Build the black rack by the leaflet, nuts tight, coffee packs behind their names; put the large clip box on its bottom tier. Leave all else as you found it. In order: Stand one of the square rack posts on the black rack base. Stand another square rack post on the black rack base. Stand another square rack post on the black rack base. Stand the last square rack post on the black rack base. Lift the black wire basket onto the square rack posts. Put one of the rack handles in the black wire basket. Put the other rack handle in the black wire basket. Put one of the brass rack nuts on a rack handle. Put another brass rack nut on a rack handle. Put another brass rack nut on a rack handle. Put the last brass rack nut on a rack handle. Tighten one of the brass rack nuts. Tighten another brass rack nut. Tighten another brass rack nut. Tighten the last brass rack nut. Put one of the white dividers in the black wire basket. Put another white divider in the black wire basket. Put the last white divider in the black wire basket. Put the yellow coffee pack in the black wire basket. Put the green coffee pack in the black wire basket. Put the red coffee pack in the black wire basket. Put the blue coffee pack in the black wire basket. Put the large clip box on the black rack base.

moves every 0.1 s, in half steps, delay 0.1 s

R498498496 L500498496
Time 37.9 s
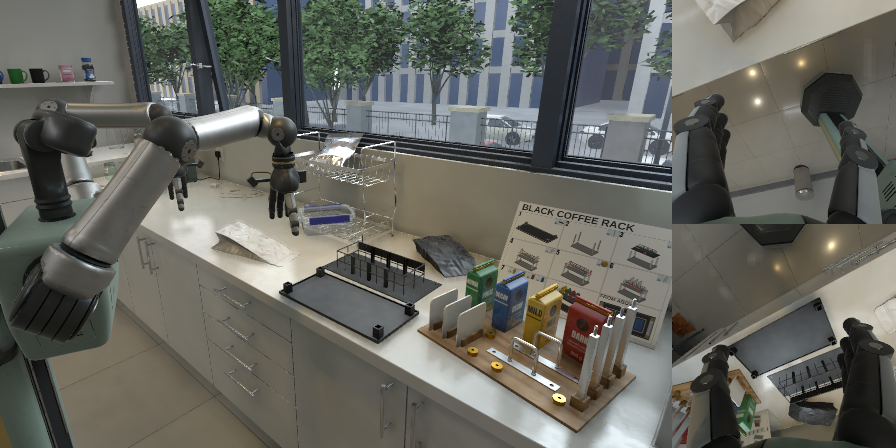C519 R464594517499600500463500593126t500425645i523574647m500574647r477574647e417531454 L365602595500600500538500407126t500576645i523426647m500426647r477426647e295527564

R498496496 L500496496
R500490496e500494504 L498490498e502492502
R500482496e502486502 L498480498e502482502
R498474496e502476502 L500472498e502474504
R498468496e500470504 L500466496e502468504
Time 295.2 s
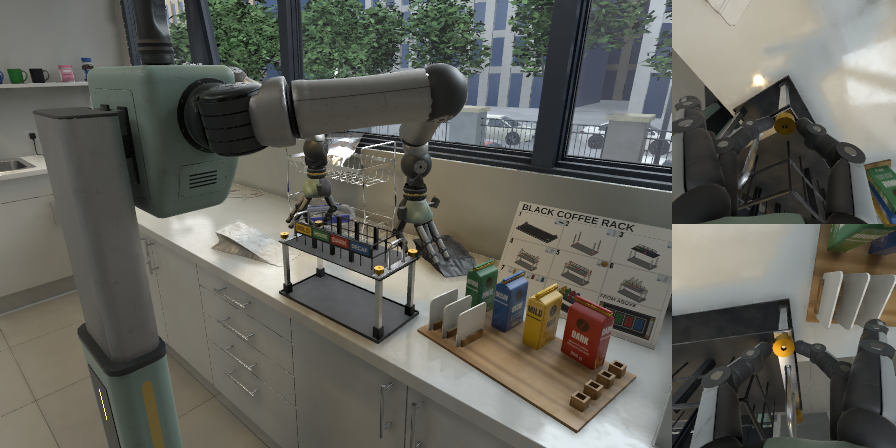C519 R547613508500600500568500427025t500477644i523592638m500519646r477591638e541510441 L483614569501600500598499520025t500523645i523406637m500480646r477409639e419508588

Rt500503500i500511491m500499501r500511491 Lt500496500m500502500
Rt500501500m500499500 Lt500497499i500496497m500504499r500493494
Rm500500501 Lt500500501i500498498m500501500r500494495
Rt500503500m500499500 Lm500501500
Rt500504499m500494498r500501499 Lt500496499i500501501m500506499r500497498
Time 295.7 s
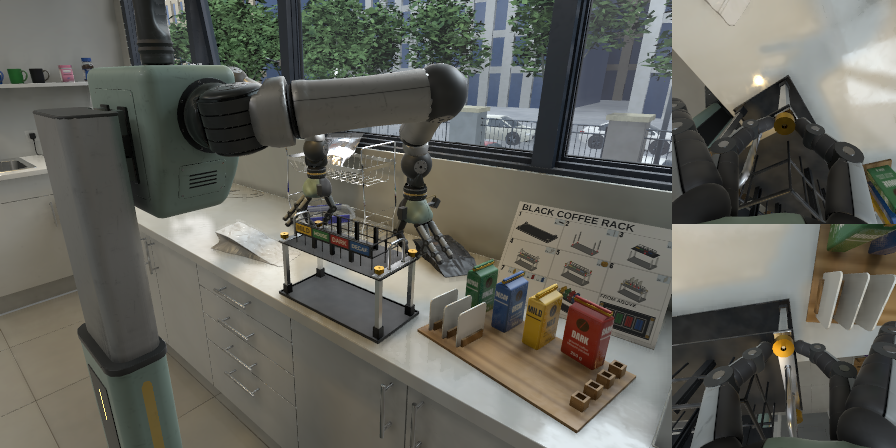C519 R547613508500600500568500426023t500478645i523602630m500519646r477601631e541510441 L483614569501600500598499519022t500522645i523398629m500481646r477400631e419508588

Rt500509497i500497503m500486495r500497502 Lt500490497i500502502m500513496r500502502
Rt500512495i500493506m500481492r500494505 Lt500486495i500504503m500519493r500507506
R496498500500502500500t500512496i500492506m500482493r500492506 L498498500500504500500i500507506m500516493
R496496500500540500500i500493506r500494504 L498498500500540500500t500489496i500507505m500515494r500507505
R496496500500586500500i500494505r500496503 L496498498500586500500t500491497i500507505m500513495r500507505e511474489
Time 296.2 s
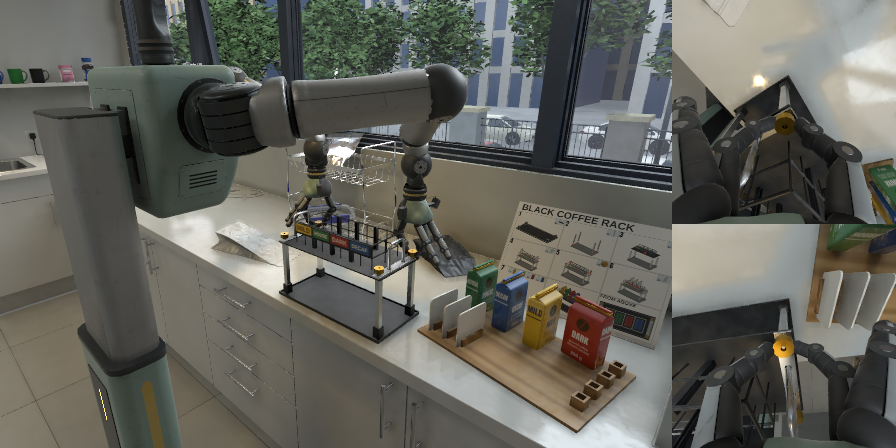C519 R547613508500600500567500426018t500481644i523597634m500516646r477594637e541510441 L483614569500600500598500518018t500520645i523404635m500484646r477403634e419508588

R498498498500610500500i500493504 L496498498500610500500i500507504m500511496r500506504
R498498498500614498500t500510497i500495504m500486495 L498498498500614500500t500493498i500505503m500509497r500505503
R498498498500578498500t500504499i500501499m500494498r500501500 L498498500500578498500t500497499i500499500m500504499r500501500
R498498498500526500500t500500499i500507495m500501500 L496498500500526498500t500501500i500495497m500501500r500497498
R498498498500466500500t500499500 L496500500500464500500m500500499
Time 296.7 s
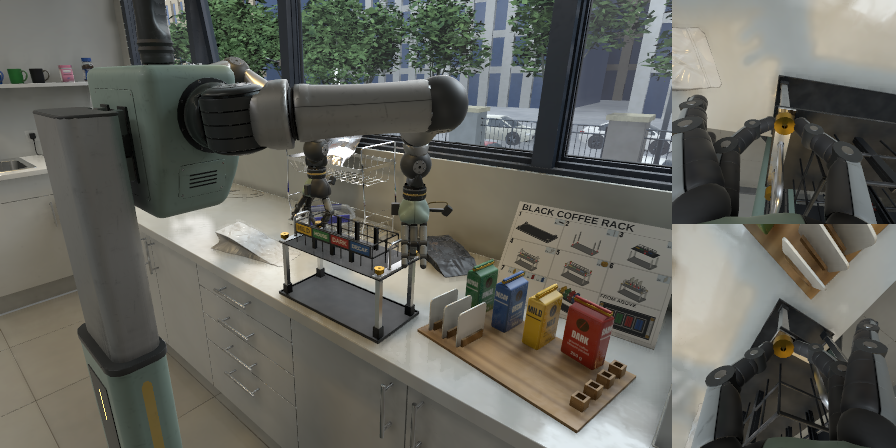C519 R547613508500600500487500401019t500480645i523587641m500517646r477589640e542515440 L484614569501600500577499437019t500520645i523410639m500483646r477411639e421501585

R498498500500414500500i500504497m500501500e499482508 L496500498500412500500t500501500m500499500
R496498500500390500500t500499500i500504497 L496498500500390500500
R496496500500386500500i500512490r500506496 L498498500500388500500t500499500i500490492r500490492e495528509
R498498500500422500500t500505499i500511491m500492498r500512491 L498498500502422500500t500494498i500492494m500508498r500493494
R498498500500470500500t500510497i500507495m500485495r500505496 L498500498502470500500t500489497i500499499m500515495r500499499
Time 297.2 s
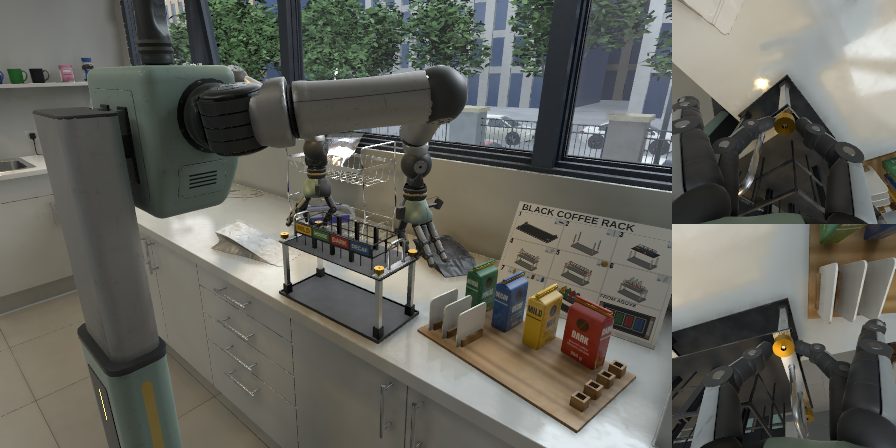C519 R547613508500600500563500422023t500478644i523594637m500519646r477591638e542511441 L483614569500600500599500513022t500522645i523403634m500482646r477403634e419507588

Rt500512496i500499500m500482493r500500499 Lt500487496i500504503m500518493r500505504
R496498498500504500500t500510496i500496503m500485494r500494504 L498498498500504500500i500506505r500506505
R496496500500542500500t500507498i500494505m500490497r500493504 L496498500498542500500t500489496i500507505m500515494r500507505
R498496500500588500500t500505499i500493504m500494498r500493504 L496498500498588500500t500491497m500513495r500507505
R498498498500612500500m500492498r500493504 L496498498500612500500t500493498i500505504m500511496r500506504e511468487
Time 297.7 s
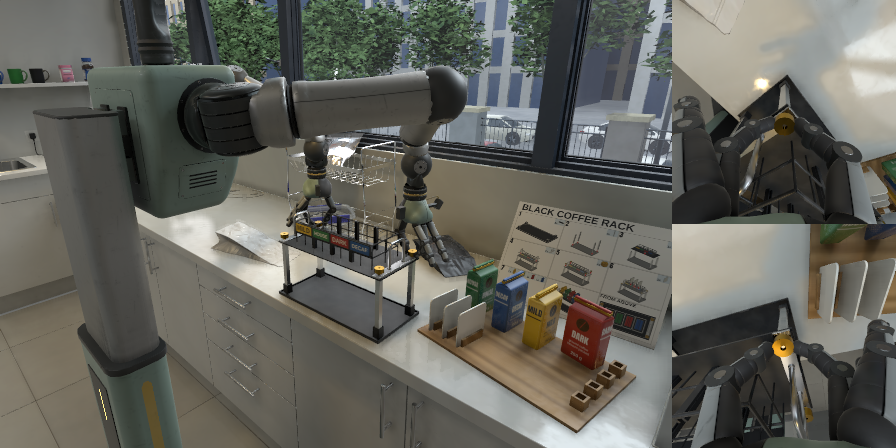C519 R547613508499600500558500419018t500480644i523594637m500516646r477592637e542511441 L483614569500600500600500507018t500519644i523406637m500484646r477407637e420507588

R498498498500612498500i500499501m500492498r500495503 L496498498500612500500t500494498i500504502m500509497r500505503
R498498498500576498500t500502499i500505497m500497499r500500501 L498498500500576500500t500497499i500501500m500504499r500501500
R498498498500526500500t500500499i500507495m500501500r500504498e500498504 L498498500500526500500t500500499i500498498m500499500r500497498
R498498498500466500500 L496498500500464498500t500501500
R496498500500412500500t500499500i500503498m500501500 L496500500500412498500i500498499
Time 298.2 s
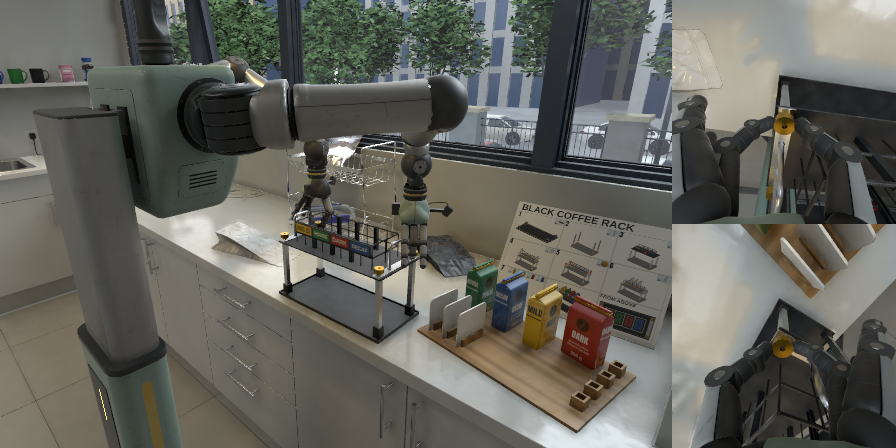C519 R547613508500600500490500400021t500479645i523590639m500517646r477588640e542514440 L484614569500600500580500440020t500521645i523411639m500482646r477411640e422501585

R496498500500388500500i500501500m500501500 L496500500500390500500t500501500i500499500m500500499
R496498500500388500500i500508494m500499500r500513490 L498498500500388500500t500499500i500488491m500501500r500488491
R498496500500424500500t500503499i500508493m500494498r500512491 L498498500500424500500t500494498i500491493m500508497r500491493
R498496500500468500500t500507498i500506495m500489496r500505497 L498498498500468500500t500489497i500498498m500516495r500497498
Rt500510497i500498501m500483494r500494505 Lt500487496i500505504m500519493r500504503
